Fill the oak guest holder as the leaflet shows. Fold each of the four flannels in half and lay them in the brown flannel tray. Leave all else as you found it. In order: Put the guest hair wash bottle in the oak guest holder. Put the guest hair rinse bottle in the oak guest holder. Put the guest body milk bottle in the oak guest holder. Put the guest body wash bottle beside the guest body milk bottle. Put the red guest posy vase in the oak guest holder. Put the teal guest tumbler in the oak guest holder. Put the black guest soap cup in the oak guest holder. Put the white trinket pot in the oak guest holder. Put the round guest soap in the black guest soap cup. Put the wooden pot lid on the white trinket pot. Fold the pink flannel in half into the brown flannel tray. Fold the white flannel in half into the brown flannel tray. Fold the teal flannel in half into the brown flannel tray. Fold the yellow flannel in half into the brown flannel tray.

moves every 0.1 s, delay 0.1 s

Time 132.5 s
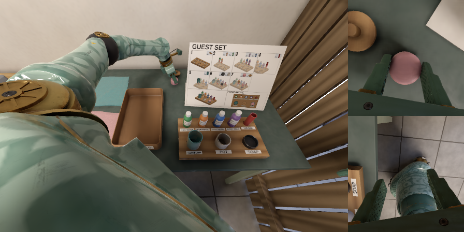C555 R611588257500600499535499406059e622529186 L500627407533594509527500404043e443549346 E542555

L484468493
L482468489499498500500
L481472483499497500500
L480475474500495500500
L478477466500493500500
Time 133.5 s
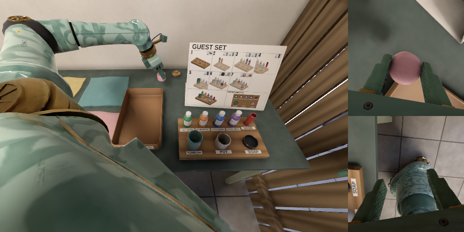C555 R611588257500600499535499406059e622529186 L484601382531594516544501410043e408537333 E542555

L507486454499491500500
L510487454499490500500
L512488455499489500500
L513491459499490500500
L515493463500490500500
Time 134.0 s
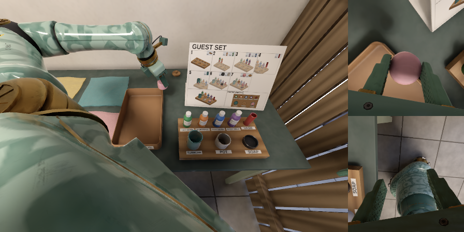C555 R611588257500600499535499406059e622529186 L487594359527594521560500420043e403537329 E542555

L519495468499491500500
L525496472499491500500
L531496475499491500500e539488525
L536496476500491499500
L540496478500491499500
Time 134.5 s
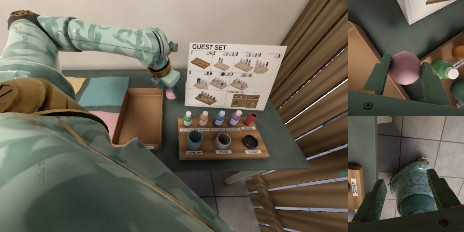C555 R611587257500600499535499406059e622529186 L499591342523594525573500431043e415534338 E542555

L543497478499491500500
L545498480499491500500
L546498480500491499500
L545498480500491499500
L544498480500492500500
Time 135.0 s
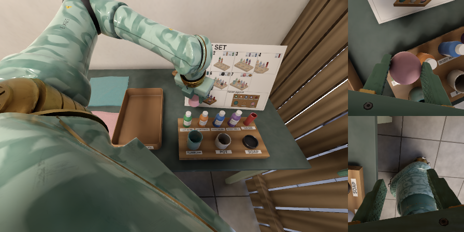C555 R611587257500600499535499406059e622529186 L522590331519594528583500444043e448526347 E542555

L544499479500491499500
L544500478500491499500
L544502477500491499500
L546503477500490499500
L546504477499490499500
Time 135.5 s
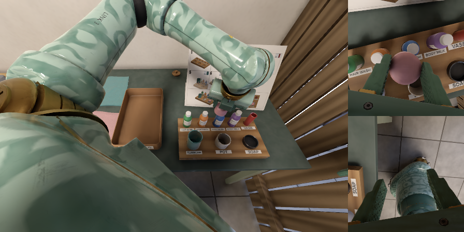C555 R611587257500600499535499406059e622529186 L543590322514594531590500457043e480521342 E542555

L546505477499491500500
L543506479500491500500
L539507481500492499500
L532507485500493499500
L525509489500495499500
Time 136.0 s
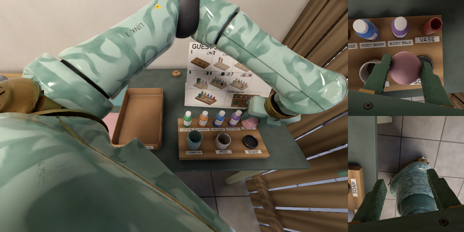C555 R611587257500600499535499406059e622529186 L569593309508594533597501476043e505522327 E542555

L516512493500496499500
L510516495
L506522497500499499500
L505527498500499499500
L504528498
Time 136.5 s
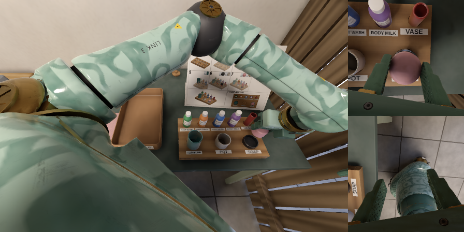C555 R611587257500600499535499406059e622529186 L578601305506594534598500482043e514528319 E542555

L503527498500499500500
L502521498
L501514499
L500506500
hold
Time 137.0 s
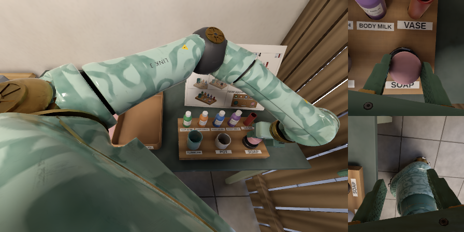C555 R611587257500600499535499406059e622529186 L579613304505594534599500484043e516537317 E542555

hold
L500500500500499500500
hold
hold
L499500499
L499502499
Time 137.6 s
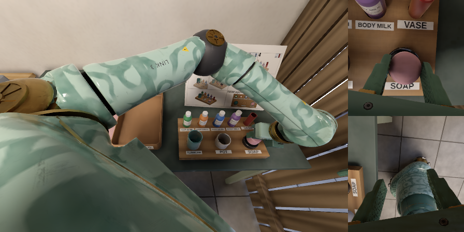C555 R611587257500600499535499406059e622529186 L579614304505594534599500484043e517537317 E542555

L499504499
L499505500
L499505500
L500505500
L500505499
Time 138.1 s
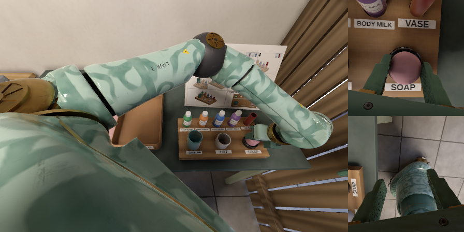C555 R611587257500600499535499406059e622529186 L579617304505594534599500484043e517539317 E542555

L500505499
L499505500
L499504500
L500502500
L500501499
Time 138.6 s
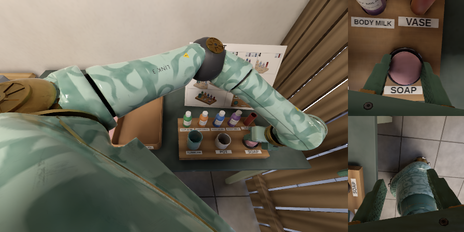C555 R611587257500600499535499406059e622529186 L579620304505594534599500484043e517541316 E542555

hold
hold
L499499500500500500515
hold
hold
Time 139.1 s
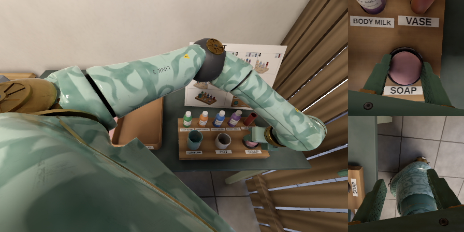C555 R611587257500600499535499406059e622529186 L579620304505594534599500484043e517541316 E542555

hold
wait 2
L500489499
L499478498500500499500
L499466498
L498461498
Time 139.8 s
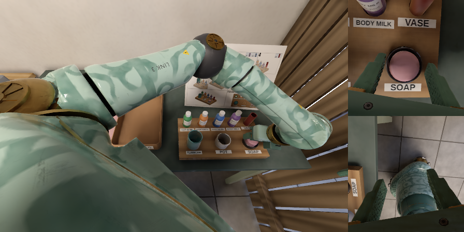C555 R611587257500600499535499406059e622529186 L579616304506594534599500484058e516538317 E542555

L498464498
L496472499499501501500
L490481504
L483487509500501500497
L474490515501501500497
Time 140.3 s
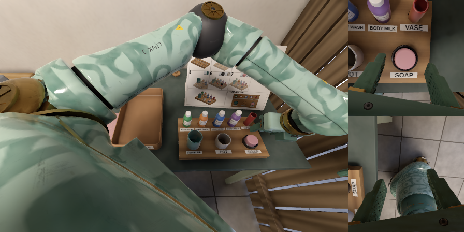C555 R611587257500600499535499406059e622529186 L578600303506594533599500483058e513527320 E542555

L466491520501502500500e472491526
L460492523501502500500e464492530
L457493526502502500500
L455494528502503500500
L455495528501503500497
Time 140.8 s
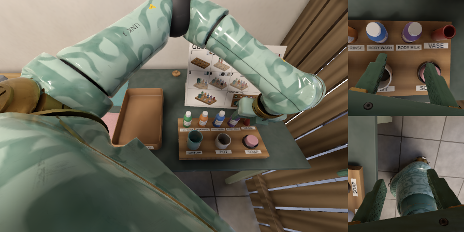C555 R611588257500600499535499406059e622529186 L562596313508594535598499480055e498521333 E542555

L454496529501503501500
L455497529502503501500
L457498528502503500500
L458499527502502500497
L458501526502503500500
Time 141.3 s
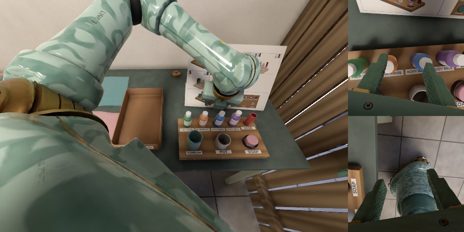C555 R611588257500600499535499406059e622529186 L536593329511592537596499473052e471520344 E542555

L457501526502504500500
L455501526503504500500
L454500526503504500500
L455501526503504500500
L457501526503504500497
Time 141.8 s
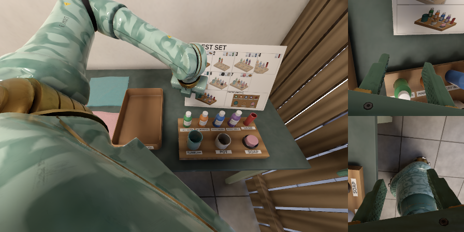C555 R611588257500600499535499406059e622529186 L516594341514591539595499467049e439526346 E542555

L460502527503504500500
L464502529503504499500
L470502530502504499500
L476502531502504499500
L486503532503504499500
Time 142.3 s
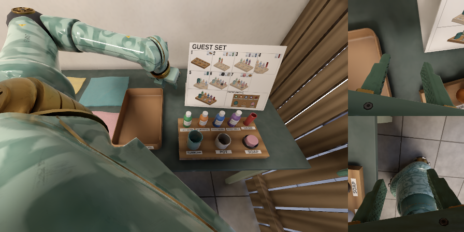C555 R611588257500600499535499406059e622529186 L493595358520589542591499459046e411534336 E542555

L493503535503504500497
L498505539502504500500
L500507542502503499500
L500510545502503498500
L500511546502504499500
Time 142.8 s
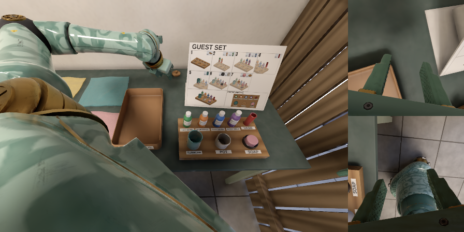C555 R611588257500600499535499406059e622529186 L489597375523587543588500453043e408536333 E542555

L500513546502503499500
L501514545502502499497
L501514542502502499500
L502515538e524499513
L507517535
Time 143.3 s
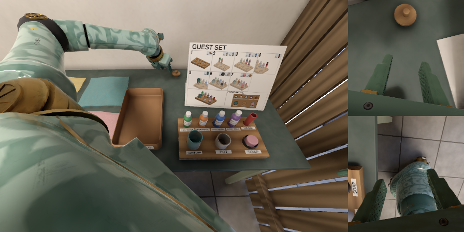C555 R611588257500600499535499406059e622529186 L489605401527585544586500448040e416537338 E542555

L514518533
L519520530
L522519528
L520516521
L515511514
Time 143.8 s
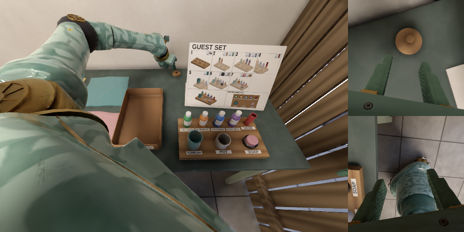C555 R611588257500600499535499406059e622529186 L495615419528585545585500448040e434540346 E542555

L509505506
hold
hold
hold
L501503502
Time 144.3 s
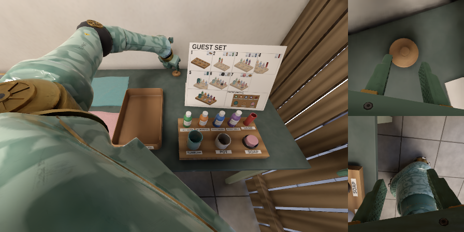C555 R611588257500600499535499406059e622529186 L499618423528585545585500448040e441543347 E542555

L502506504
L503510505
L503513507500500500497
L505514508
L504514508
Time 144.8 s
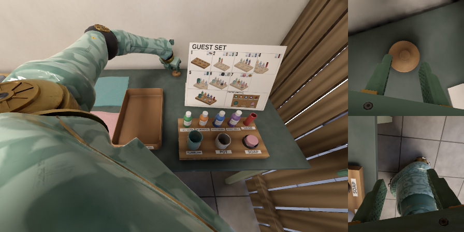C555 R611588257500600499535499406059e622529186 L500621424528585545585500448040e446546347 E542555

L503512506
L502508504
L502503502
hold
hold
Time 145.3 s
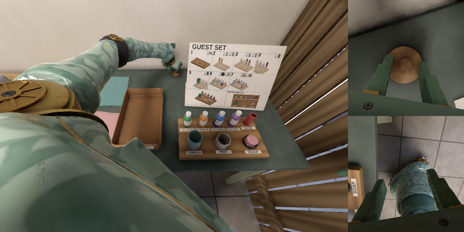C555 R611588257500600499535499406059e622529186 L502628428528585545585500448037e452552347 E542555

hold
L499499500500500500496
hold
L499500500500500500496
hold
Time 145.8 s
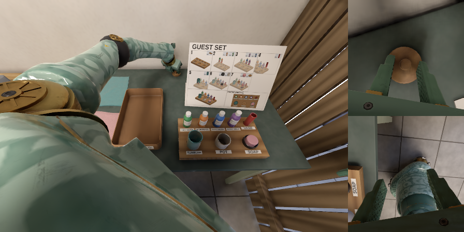C555 R611588257500600499535499406059e622529186 L502627428528585545585500448033e452552347 E542555

L500499499500500500496
hold
L500499500500500500496
hold
L500500500500500500496
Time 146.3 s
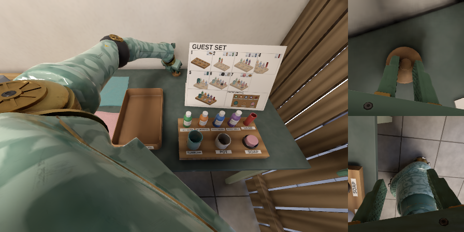C555 R611588257500600499535499406059e622529186 L502627428528585545585500448021e452552347 E542555

hold
L500499499500500500496
hold
L500499500500500500496
hold
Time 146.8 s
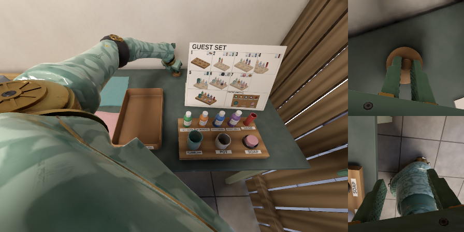C555 R611588257500600499535499406059e622529186 L502628428528585545585500448015e452552347 E542555

L500500500500500500496
hold
L499499499
hold
hold
L498491497501500500500
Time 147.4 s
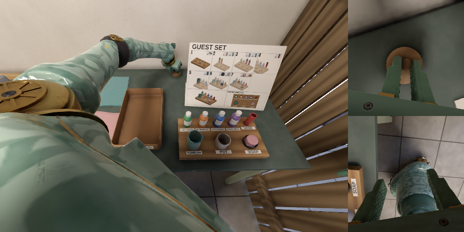C555 R611588257500600499535499406059e622529186 L502628428528585545585500448014e452552347 E542555

L495483493
L491475488e473475501
L488471483
L485472478
L481474473500499500500
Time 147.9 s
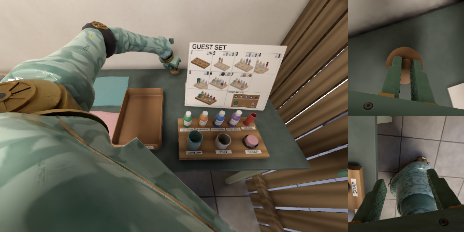C555 R611588257500600499535499406059e622529186 L499618423527584546585500448014e442543347 E542555

L478476468
L477478463
L482479460499499500500
L488480459
L495482458500499500500
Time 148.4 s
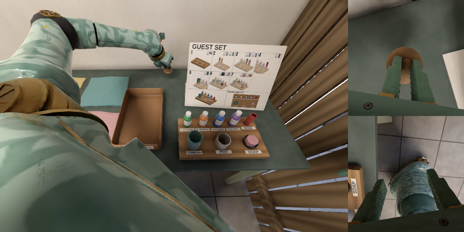C555 R611587257500600499535499406059e622529186 L489606406527584546586500449014e419536340 E542555

L500483457500498500500
L503483456499498500500
L504483455499498500500
L505486455499498500500
L506488456500498500500
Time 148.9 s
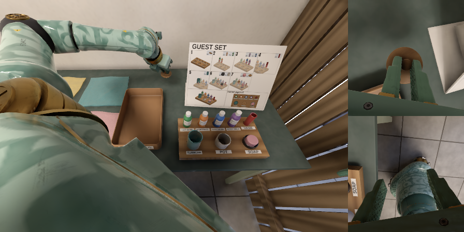C555 R611588257500600499535499406059e622529186 L489597383526584547588500452014e408536333 E542555

L508491458
L509493461499499500500
L515494464499499500500e514492510
L521495467500499501500
L528496469500499501500
